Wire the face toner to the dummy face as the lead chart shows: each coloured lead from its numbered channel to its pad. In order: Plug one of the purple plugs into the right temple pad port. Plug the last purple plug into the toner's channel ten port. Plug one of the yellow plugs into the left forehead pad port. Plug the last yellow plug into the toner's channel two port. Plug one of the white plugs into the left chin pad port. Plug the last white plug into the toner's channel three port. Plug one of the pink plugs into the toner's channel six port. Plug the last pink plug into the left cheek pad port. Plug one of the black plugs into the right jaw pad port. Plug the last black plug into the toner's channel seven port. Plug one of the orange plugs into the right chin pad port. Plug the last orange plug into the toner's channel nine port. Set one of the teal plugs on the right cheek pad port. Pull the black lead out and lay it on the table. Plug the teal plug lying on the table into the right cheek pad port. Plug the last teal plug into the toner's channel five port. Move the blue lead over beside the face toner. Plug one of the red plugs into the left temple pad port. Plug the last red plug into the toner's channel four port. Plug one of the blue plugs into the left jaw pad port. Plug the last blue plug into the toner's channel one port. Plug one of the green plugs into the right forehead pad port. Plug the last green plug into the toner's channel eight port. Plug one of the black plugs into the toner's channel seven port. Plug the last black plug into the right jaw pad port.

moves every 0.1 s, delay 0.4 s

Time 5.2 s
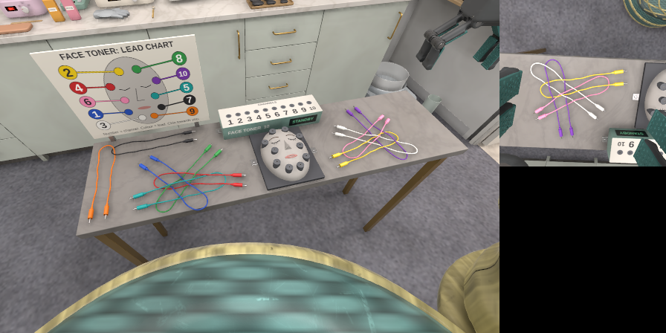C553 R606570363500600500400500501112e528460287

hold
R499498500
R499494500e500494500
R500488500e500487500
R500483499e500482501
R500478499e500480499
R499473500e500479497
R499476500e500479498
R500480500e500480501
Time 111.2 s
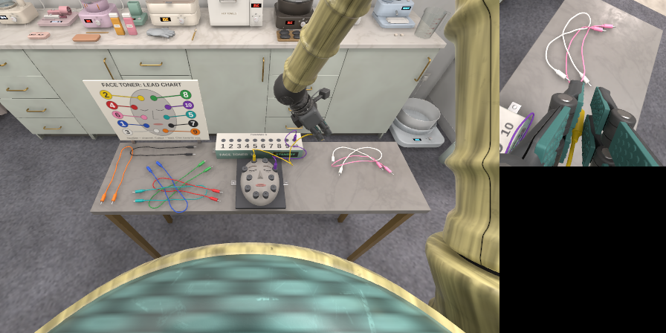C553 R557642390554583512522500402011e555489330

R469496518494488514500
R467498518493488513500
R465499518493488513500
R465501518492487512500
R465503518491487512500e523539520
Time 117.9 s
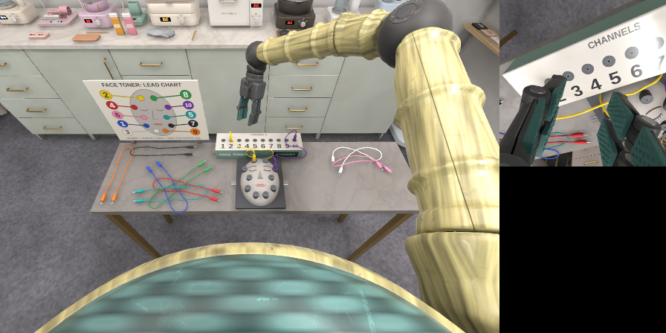C553 R501661426484594469572489431044e576553358

R525500493492515493500
R525500493492515492500
R524500493493515492500
R522501493493515492500
R522501493492515492500
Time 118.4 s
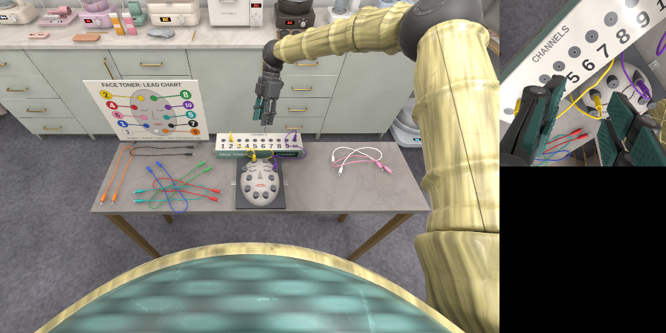C553 R515659423485591462548473417044e581550357

R522502494492515492500
R522503494493515492500
R522503493493514492500e510503498
R522502492492514492500e509503498
R522503493492515492500
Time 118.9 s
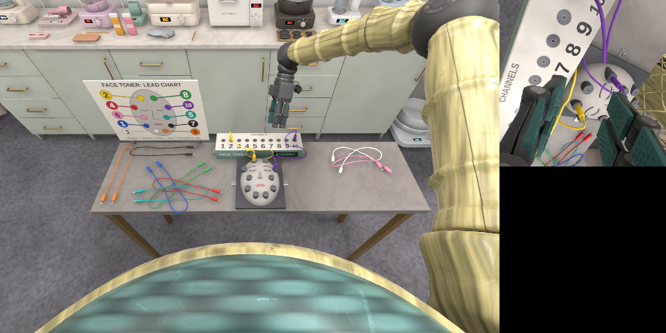C553 R529660418485587452514454412044e586548355

R521503494492515491500
R521504493492514491500
R520504493493514491500
R520504494493514491500
R520504494492514491500
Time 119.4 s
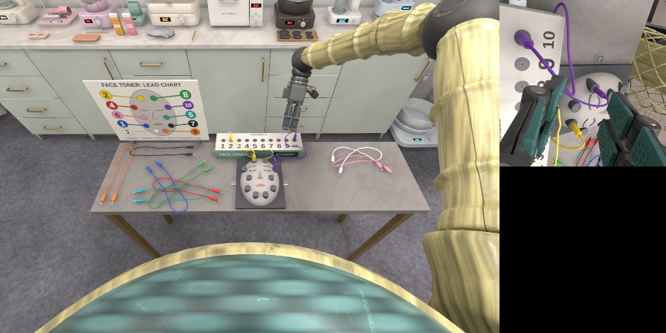C553 R540661415483582446486443419044e590549354

R520504494492513490500
R519505494492513490500
R518505494492514490500
R519505494492514490500
R519504495492513490500
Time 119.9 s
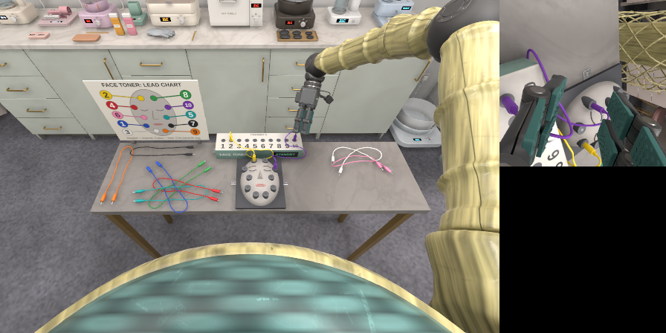C553 R552664411480576438452437438044e593550353

R518505495492513490500
R518506495492513490500
R518507494492513490500
R518507495492513490500
R518507495492512490500e504511501
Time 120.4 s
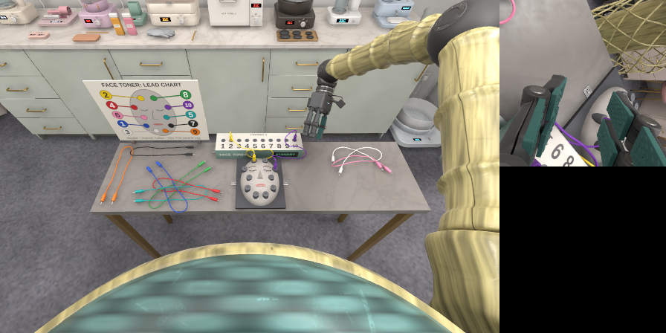C553 R563667407477570433428441464044e594553353

R518507496492512489500e505511500
R518507496492512489500
R517507495491512489500
R517508496491513489500
R518509496492512489500
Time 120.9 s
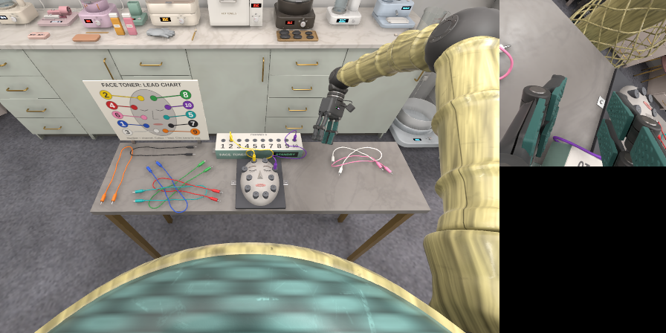C553 R572670405472565429413451489044e596557353

R520511495492512489500
R522512495491512489500
R526515494492512489500
R529519493492511489500
R528520492494507490500
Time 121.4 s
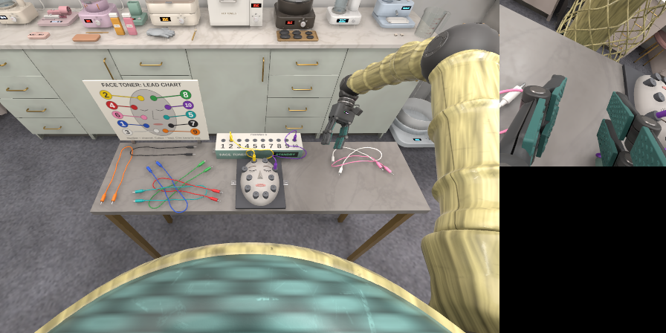C553 R583675402467559426406473520044e598564354

R521520491496504492500
R510517492497501494500
R501515493
R498508496
R499502498
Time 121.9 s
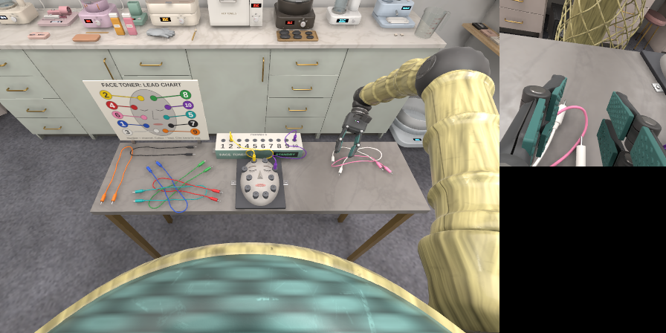C553 R596684399464555424408494540044e600573353

hold
hold
R498500500
hold
R498500500
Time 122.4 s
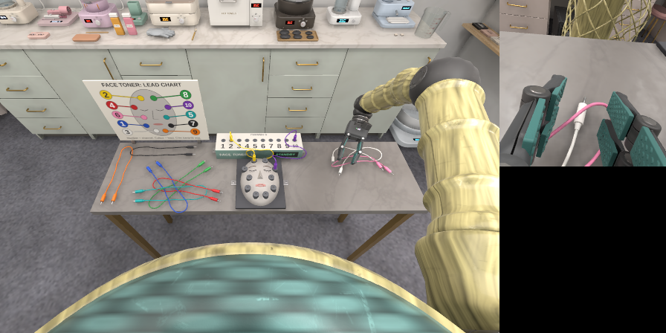C553 R599690396466554423409500540044e600578353

R498499500
R498499500
hold
hold
hold
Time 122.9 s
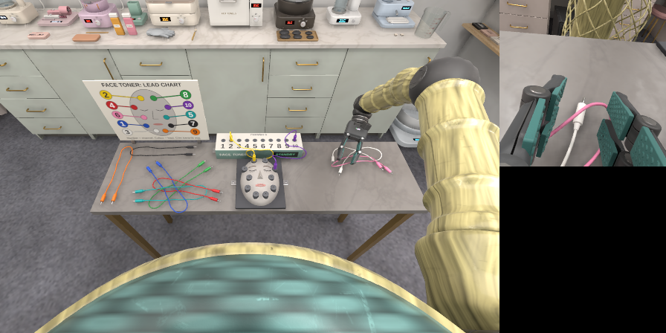C553 R599690396466554423409500540044e600578354

R494503489500503500500
R490507480500505500477
R492508483500504500500
R496507493
R499509499500501499500
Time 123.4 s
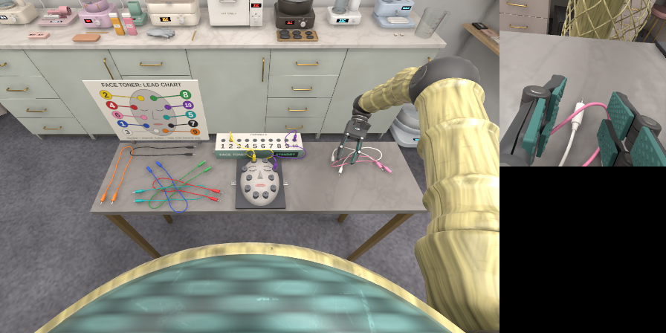C553 R598690396466554423409500541044e599578354

R500509500
R501506499
R500502499
hold
R499500500500500500490
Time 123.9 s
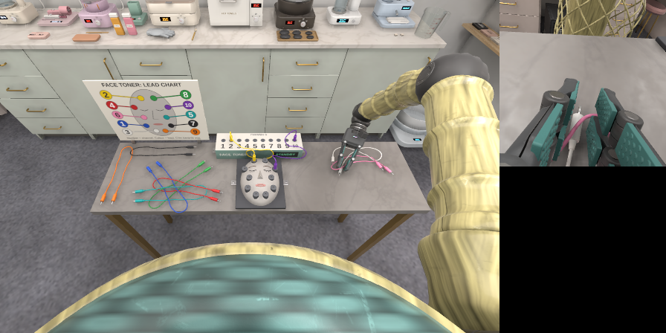C553 R595695390462554425411500545021e602575353

R499500500
R499500500
hold
hold
R499503500
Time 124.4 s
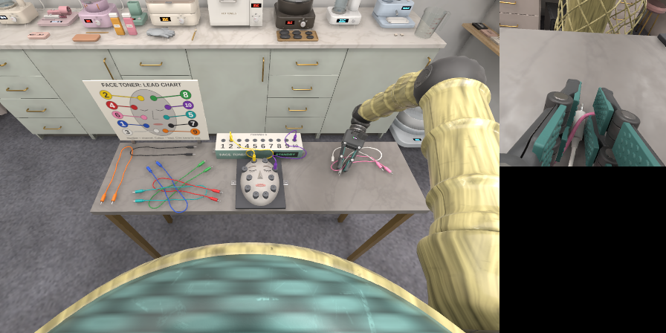C553 R595696390462554425411500546012e602577353

R499506500
R499505499
R499504499500500500494
R499504499500500500494
R499504499501500500494
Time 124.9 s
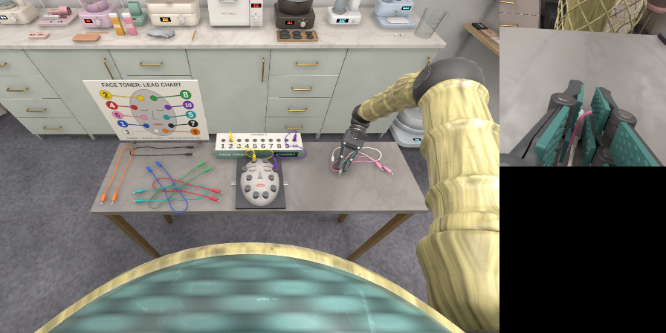C553 R595697391462555425411500546012e601578353

hold
hold
hold
R501491502
R503476505
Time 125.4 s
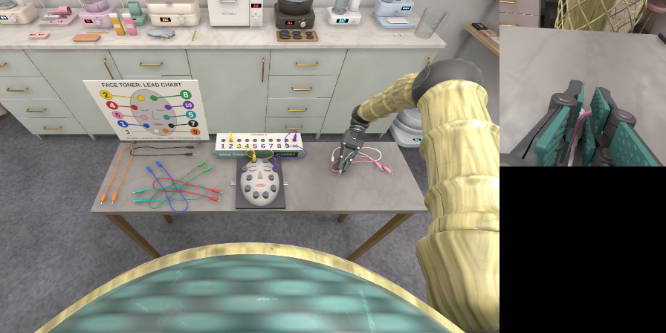C553 R595697391462555425411500546011e601578353

R505459506500499500500
R506450505500497500500
R507446503501494499500
R508446502501491499500e501456493
R508446502502487499500
R508446501503485499500
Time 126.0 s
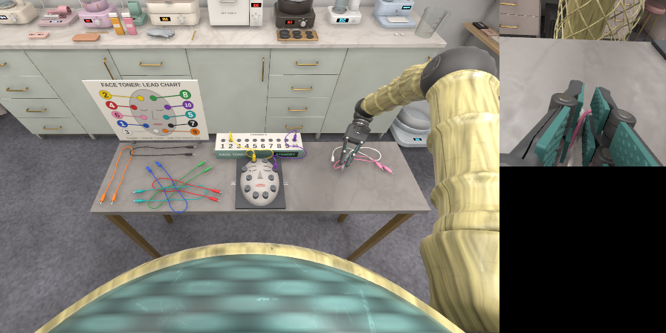C553 R597685392462555425411500545011e602565352

R507445501503484499500
R507445501503483499500
R507446501503483499500
R507446501503483499500
R507446501503483500500e493459484
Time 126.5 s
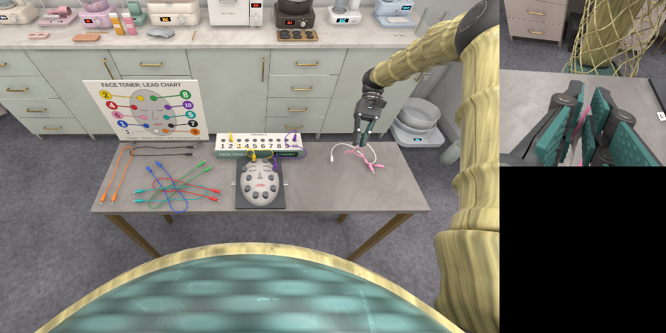C553 R601659393477559423404499528011e601545348

R506445502503483500500e494461482
R506445502503484500500e493462481
R506445502503484500500e493462480
R506446502503483500500e494463478
R506446502503483501500e495465477
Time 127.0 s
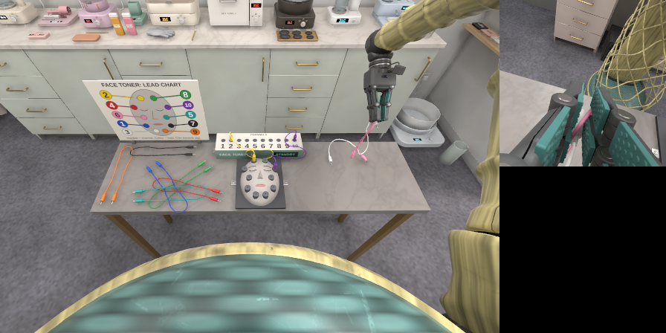C553 R605630393501564423400499498011e597521341

R506446501503484501500e496467475
R506446501503484501500e498469474
R506447502503484501500e499471474
R507446503503484502500e500472473
R506446502503484502500e501474473
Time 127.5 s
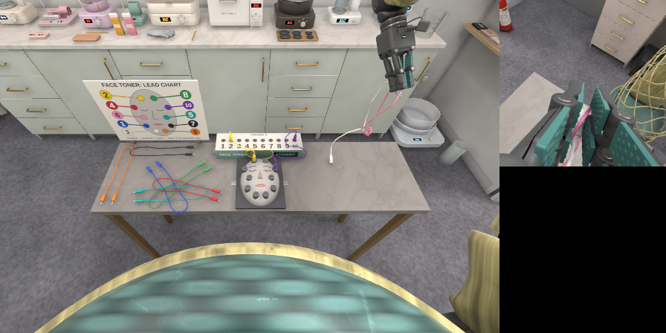C553 R609597395525570433407500464011e594497327

R506447502503485502500e501477474
R506447502502488501500e501481477
R506447502501491501500
R505453502501494501500e493486485
R504459502501496500500e481486490
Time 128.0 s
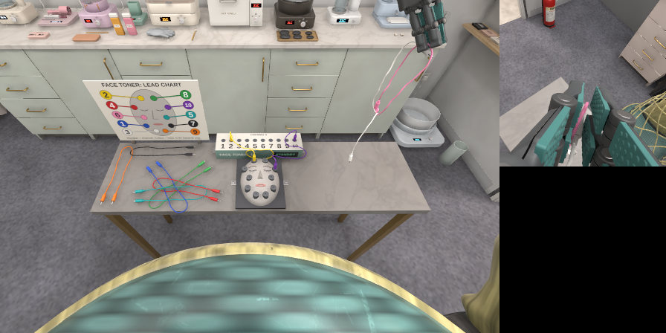C553 R613568396541575448422500438011e594482312

R502468501e482489494
R499476501
R500487500
hold
R500501500
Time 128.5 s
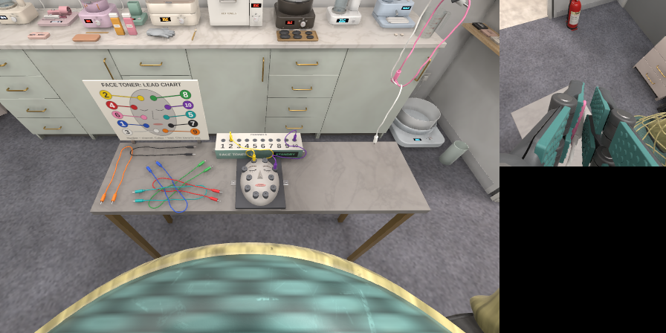C553 R616542397546577456431500428011e589474304

hold
hold
hold
hold
hold
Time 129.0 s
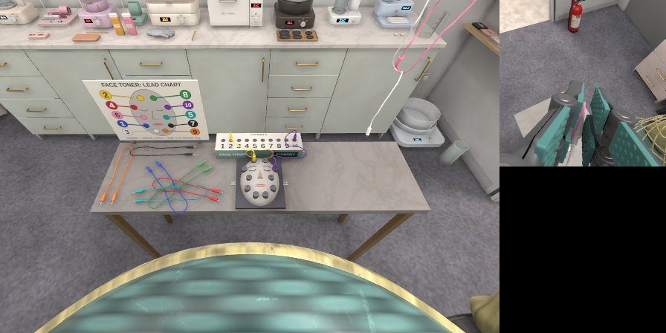C553 R616538397546577456431500428011e588473304

hold
R499499500
hold
hold
hold
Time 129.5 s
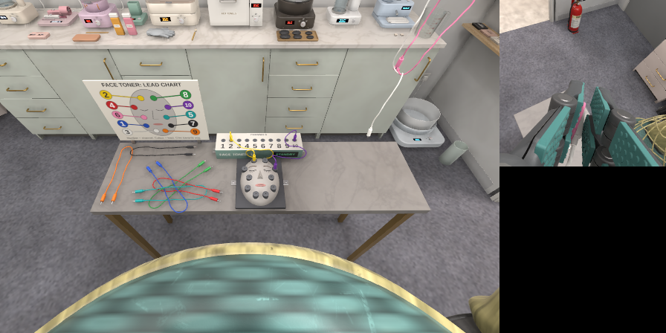C553 R616538397546577456431500428011e588473304

hold
hold
hold
hold
hold
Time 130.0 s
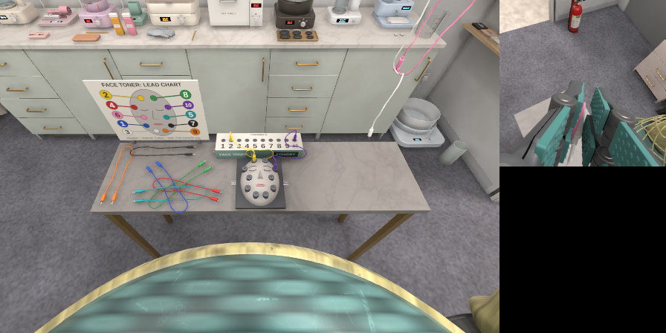C553 R616538397546577456431500428011e588473304

hold
hold
hold
hold
hold
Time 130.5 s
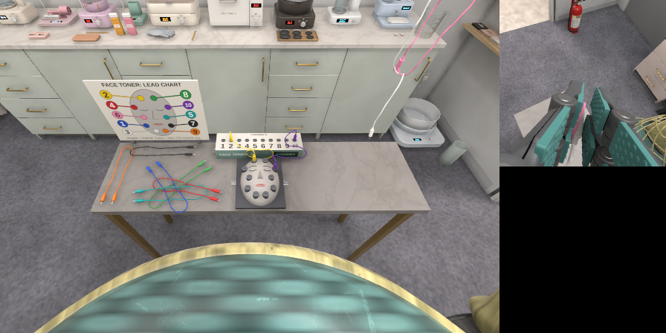C553 R616538397546577456431500428011e588473304

Re487496501
Re473493502
Re468493503
R498499499e468494503
Re468496504
Re468498505
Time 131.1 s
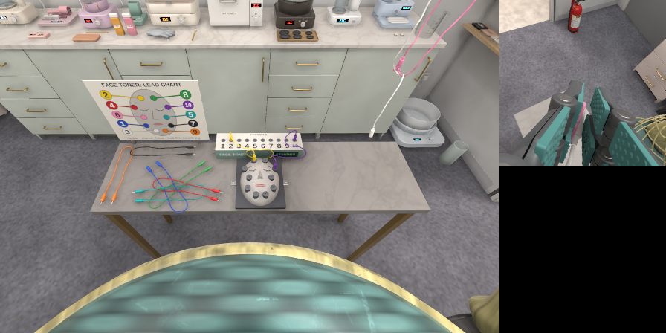C553 R616538397546577456431500428011e585473304

Re468499506
Re468500506
R498499501e467502507
Re467504508
Re469506508
